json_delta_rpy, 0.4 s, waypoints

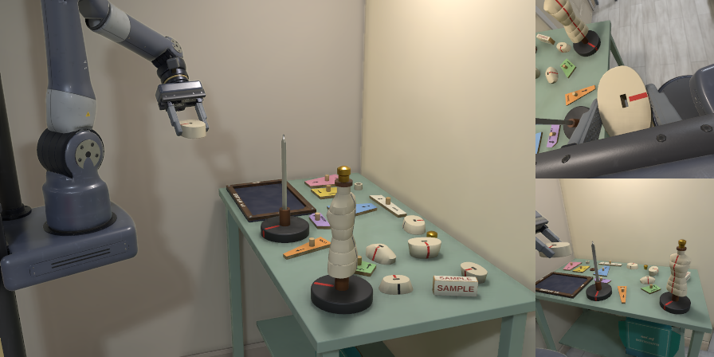R 342 -39 318, -6 -67 -74, -100 9 0, 57. Base. Camera -267 -1285 638, 52 79 -31, 83 -56 -2

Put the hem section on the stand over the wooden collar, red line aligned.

{"arm": {"position": {"x": -1.5, "y": -0.2, "z": 0.6}, "grip": 0.47}, "base": {"forward": 39.2, "left": 4.7, "turn_left": 0.0}}
